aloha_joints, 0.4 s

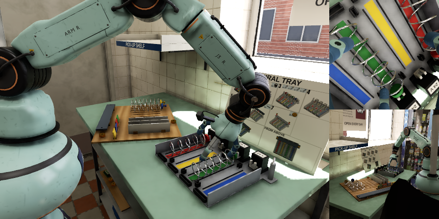R joints 35 54 77 24 67 -72, 468 -237 88, -7 46 -89, 93 36 11, 118, tips 0 -56 147, 60 35 146, -65 38 146. Torso joints 313. Base. Camera 8 -653 451, 52 78 -35, 83 -56 0
[0.614, 0.941, 1.347, 0.421, 1.174, -1.263, 0.83, 0.000, -0.056, 0.147, 0.060, 0.035, 0.146, -0.065, 0.038, 0.146, 0.313, 0.000, 0.000, 0.000]

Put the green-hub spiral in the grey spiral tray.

[0.610, 0.908, 1.371, 0.413, 1.163, -1.253, 0.86, 0.000, -0.069, 0.147, 0.060, 0.035, 0.146, -0.060, 0.035, 0.146, 0.313, 0.000, 0.000, 0.000]
